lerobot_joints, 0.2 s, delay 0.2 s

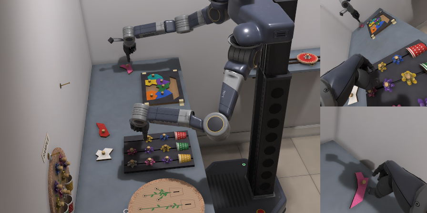R joints 50 62 -72 42 21 -73 84, 557 -566 846, 0 1 -100, 9 -100 -1, 22, tips 15 21 125, 15 73 126, 7 44 74, -10 40 66, -21 39 60. L joints 50 54 -81 74 87 -71 -68, 494 167 859, 0 0 -100, -12 99 0, 13, tips 15 -27 124, 15 -67 125, 6 -44 74, -10 -40 66, -21 -39 60. Torso joints 625. Base. Camera 457 1503 1992, -3 -80 -59, -99 8 -6
{"right_j1.pos": 50.0, "right_j2.pos": 61.6, "right_j3.pos": -72.2, "right_j4.pos": 42.1, "right_j5.pos": 21.2, "right_j6.pos": -73.2, "right_j7.pos": 84.5, "right_grip.pos": 23, "right_thumb_x.pos": 15.0, "right_thumb_y.pos": 21.1, "right_thumb_z.pos": 124.6, "right_index_x.pos": 15.1, "right_index_y.pos": 73.4, "right_index_z.pos": 125.9, "right_middle_x.pos": 6.6, "right_middle_y.pos": 43.6, "right_middle_z.pos": 74.5, "right_ring_x.pos": -9.9, "right_ring_y.pos": 40.1, "right_ring_z.pos": 66.0, "right_little_x.pos": -21.3, "right_little_y.pos": 38.9, "right_little_z.pos": 59.5, "left_j1.pos": 50.1, "left_j2.pos": 54.4, "left_j3.pos": -81.2, "left_j4.pos": 74.1, "left_j5.pos": 87.4, "left_j6.pos": -71.3, "left_j7.pos": -67.5, "left_grip.pos": 14, "left_thumb_x.pos": 15.0, "left_thumb_y.pos": -27.3, "left_thumb_z.pos": 124.4, "left_index_x.pos": 14.9, "left_index_y.pos": -66.9, "left_index_z.pos": 125.2, "left_middle_x.pos": 6.3, "left_middle_y.pos": -43.7, "left_middle_z.pos": 73.9, "left_ring_x.pos": -10.1, "left_ring_y.pos": -40.1, "left_ring_z.pos": 66.0, "left_little_x.pos": -21.1, "left_little_y.pos": -39.4, "left_little_z.pos": 59.6, "t1.pos": 624.9, "forward.pos": 0.0, "left.pos": 0.0, "turn_left.pos": 0.0}

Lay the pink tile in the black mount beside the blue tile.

{"right_j1.pos": 47.1, "right_j2.pos": 61.3, "right_j3.pos": -71.7, "right_j4.pos": 37.0, "right_j5.pos": 21.0, "right_j6.pos": -70.2, "right_j7.pos": 84.8, "right_grip.pos": 14, "right_thumb_x.pos": 15.0, "right_thumb_y.pos": 27.1, "right_thumb_z.pos": 124.7, "right_index_x.pos": 15.1, "right_index_y.pos": 66.4, "right_index_z.pos": 125.9, "right_middle_x.pos": 6.6, "right_middle_y.pos": 44.0, "right_middle_z.pos": 74.0, "right_ring_x.pos": -10.1, "right_ring_y.pos": 40.1, "right_ring_z.pos": 65.7, "right_little_x.pos": -21.4, "right_little_y.pos": 39.4, "right_little_z.pos": 59.1, "left_j1.pos": 50.1, "left_j2.pos": 54.5, "left_j3.pos": -81.2, "left_j4.pos": 74.0, "left_j5.pos": 87.4, "left_j6.pos": -71.3, "left_j7.pos": -67.6, "left_grip.pos": 13, "left_thumb_x.pos": 14.8, "left_thumb_y.pos": -27.6, "left_thumb_z.pos": 124.4, "left_index_x.pos": 14.8, "left_index_y.pos": -66.9, "left_index_z.pos": 125.6, "left_middle_x.pos": 6.4, "left_middle_y.pos": -43.7, "left_middle_z.pos": 73.8, "left_ring_x.pos": -10.1, "left_ring_y.pos": -40.0, "left_ring_z.pos": 66.0, "left_little_x.pos": -20.7, "left_little_y.pos": -39.4, "left_little_z.pos": 59.8, "t1.pos": 624.9, "forward.pos": 0.0, "left.pos": 0.0, "turn_left.pos": 0.0}
